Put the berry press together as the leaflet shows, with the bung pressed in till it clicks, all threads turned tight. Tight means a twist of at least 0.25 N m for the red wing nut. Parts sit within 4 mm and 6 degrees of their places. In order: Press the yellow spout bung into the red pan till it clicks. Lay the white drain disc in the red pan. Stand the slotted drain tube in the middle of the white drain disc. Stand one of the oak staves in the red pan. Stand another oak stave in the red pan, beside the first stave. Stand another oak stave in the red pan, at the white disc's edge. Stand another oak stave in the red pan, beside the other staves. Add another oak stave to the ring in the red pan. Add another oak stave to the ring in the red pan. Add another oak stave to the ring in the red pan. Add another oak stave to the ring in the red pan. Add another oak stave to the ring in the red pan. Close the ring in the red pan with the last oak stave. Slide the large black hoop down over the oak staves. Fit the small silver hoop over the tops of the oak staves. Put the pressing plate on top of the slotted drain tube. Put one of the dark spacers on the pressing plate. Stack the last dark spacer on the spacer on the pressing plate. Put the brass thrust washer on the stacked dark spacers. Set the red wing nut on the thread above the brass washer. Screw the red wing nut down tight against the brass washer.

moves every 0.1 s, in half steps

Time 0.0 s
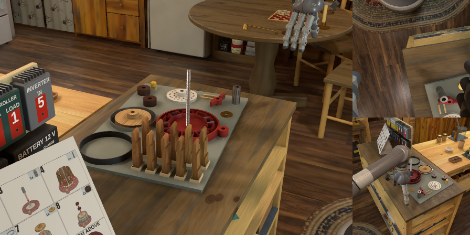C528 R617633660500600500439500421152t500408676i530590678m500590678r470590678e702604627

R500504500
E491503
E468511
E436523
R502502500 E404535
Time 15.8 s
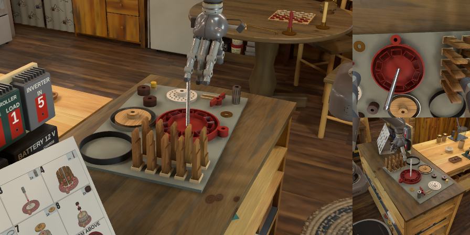C528 R526634586500600500460500409152t500407676i530616664m500590678r470616664e611516577

Ri500509493r500509493
hold
hold
R497484508t500506500m500494500
R490470522500498503500t500512500m500488500
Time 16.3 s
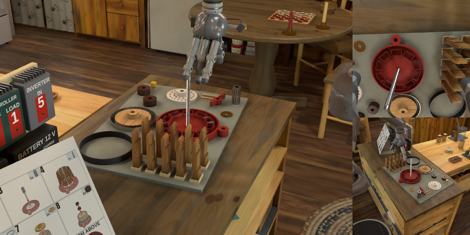C528 R526632587500600500460500409152t500409676i530624658m500589678r470624658e612516577

R478482548502494506500t500511500m500489500
R468502573502490509500t500510499m500490499
R461514586504490510500t500508499m500489499
R462518588504490510500t500507500m500489500
R461516586503490513500t500506500m500488500
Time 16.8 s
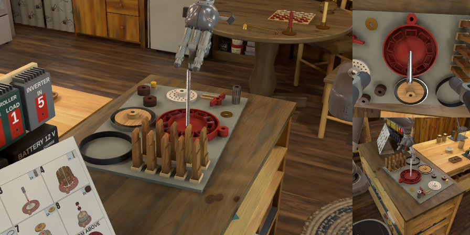C528 R517631606492600502467499406122t500424676i530623658m500570678r470623658e608519584

R459518588503490513500t500507500m500487500
R461520589503490513500t500507500m500488500
R462522588503490513500t500508499m500488500
R462524588502490511500t500508499m500488500
R461526586502490511500t500509500m500488500
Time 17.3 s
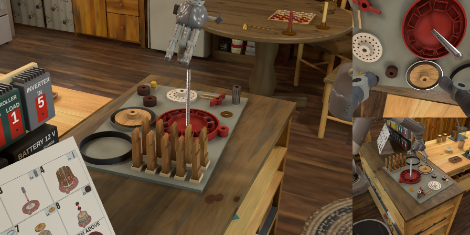C528 R506636631481598502477498403095t500434676i530623658m500552678r470623658e601526596

R461528586503490513500t500509500m500488500
R462528585503490513500t500510500m500488500
R463532582500490513500t500510500m500488500
R461536584500490513500t500510500m500488500
R461540584500490513500t500511500m500495500
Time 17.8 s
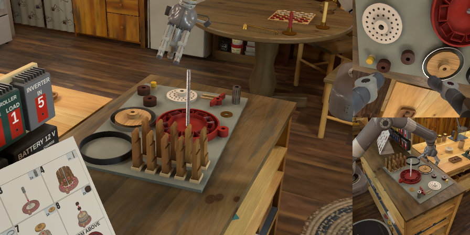C528 R495645654471596501487497401064t500447676i530623658m500534678r470623658e594538612

R464542581500490513500t500512500m500495500
R464544578500490513500t500512500
R464548578502490511500t500512500
R464550578502490511500t500512500
R464550578500492513500t500508498i500499500m500486496r500500499
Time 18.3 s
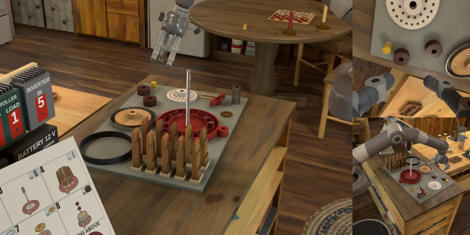C528 R485656677462593498497496400044t500463676i530623658m500530678r470623658e589558629

R463552577500492513500t500503500i500501499m500499500r500501499
R466558571499492511500t500506499m500493499
R475570548499494508500t500502501i500503497m500507502
R485576526i500504496r500504496
R492566509i500504496
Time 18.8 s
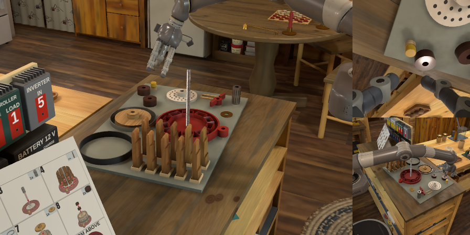C528 R478673692456590494504495400035t500469676i530621661m500527678r470622659e584585638

R496548501503500503500
R499526498r500504496
R500508500
hold
hold
hold
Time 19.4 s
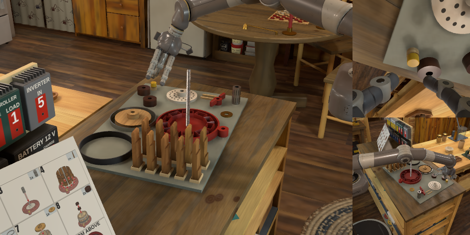C528 R477680693455589495504496400037t500468676i530621660m500529678r470621660e583589639

hold
R498526494
R495546491497498500500
R496546493
R500532500
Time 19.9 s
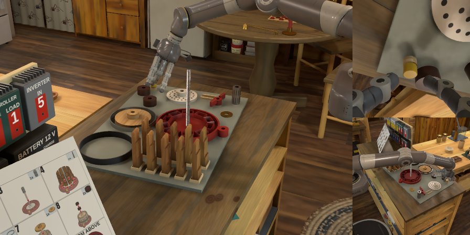C528 R477688691455589493505495400037t500469676i530621660m500529678r470621660e582594639

R501520502
R500514500t500505500i500504497m500496500r500503497
R500512500t500513500m500488500
Rm500488500
Rt500509497i500500499m500486496r500502498
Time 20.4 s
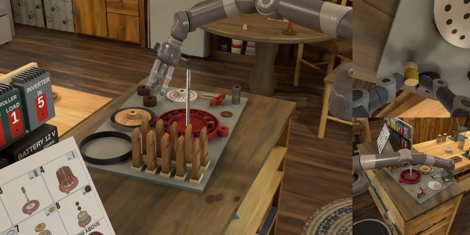C528 R477690692455589494505495400020t500478676i530624657m500521679r470620661e582597639

Rt500521491i500495504m500468485r500499500
Rt500532483i500493506m500453471r500496503
Rt500530485i500492506m500456474r500494504
Rt500531485i500492506m500455474r500495503
Ri500492506r500497502
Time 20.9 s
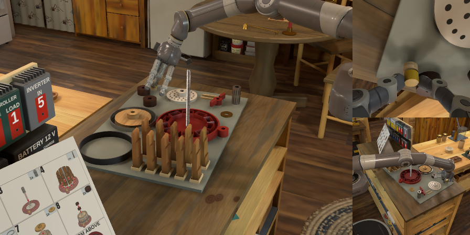C528 R477690692455589494505495400016t500479675i530614665m500519677r470607671e582597639

R500504500i500492505m500455473
Ri500492505r500502499
Rt500530485i500492505
Ri500492505
Ri500492505r500501499
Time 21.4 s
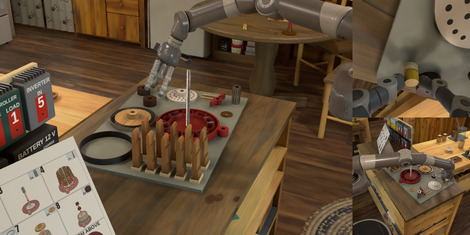C528 R477690692455589494505495400016t500479675i530602673m500519677r470608670e582597639

Ri500492504
R500486500
R502460499r500498501
R513454494500506500500i500498501r500496502
R532472485500514500500
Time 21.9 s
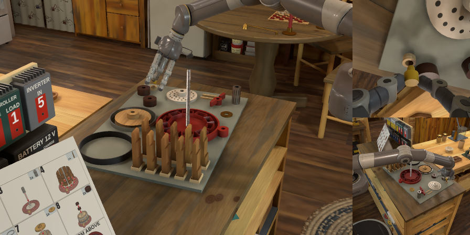C528 R479683691454589495501495400016t500480675i530596676m500519677r470605672e584589639

R543488479500518500500r500496502
R547492478500518500500i500499500r500495502
R553492473499522498500
R566492467499528498500r500495502
R575494462499530498500r500495502e525404462
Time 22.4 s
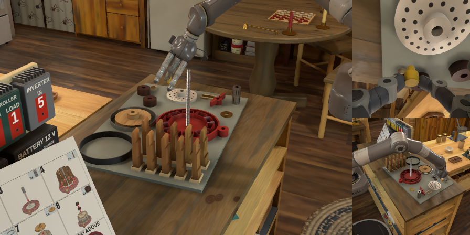C528 R494680683454589506478495402016t500480675i530594676m500519677r470598675e593565637

R584494454499534498500e521404448
R589494447500540497500e517406437
R594492440500542497500e510410423
R594492437499544498500
R589492434499544498500
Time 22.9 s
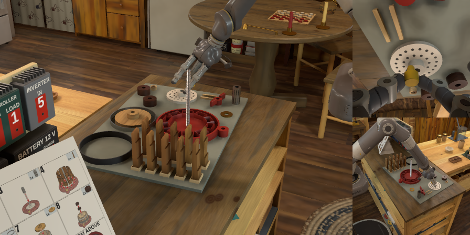C528 R520677668460589523442495419016t500480675i530594676m500519677r470595676e597541620

R584492433499544498500
R573494435499542498500
R558496442499536496500
R549496447499530496500
R542498448499528498500
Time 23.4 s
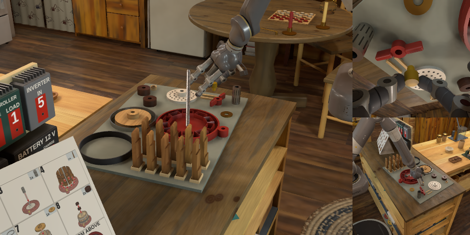C528 R538675653470589535418494444016t500480675i530594676m500519677r470595676e594530595

R536498450499526498500
R530498453500526497500
R527498455500524497500
R526498454500522497500
R522500455500522497500
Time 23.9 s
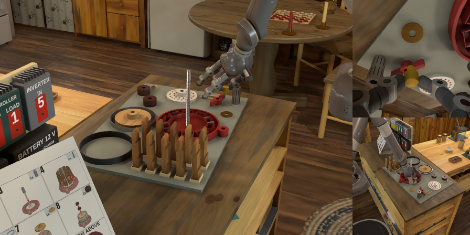C528 R547673640479589540407494465016t500480675i530594676m500519677r470595676e590527572

R516500454502522499500
R513500454500520500500
R516498454499520498500
R516498454500522497500e500520399
R511498446502524499500
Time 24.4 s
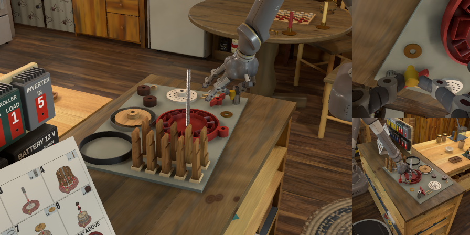C528 R551672627488589543401494485016t500480675i530594676m500519677r470595676e588531548

R510498438502524499500
R509496437500524500500e521524402
R510496426500530500500e532520409
R511496411500536500500e542520411
R503502402500542500500e538532412
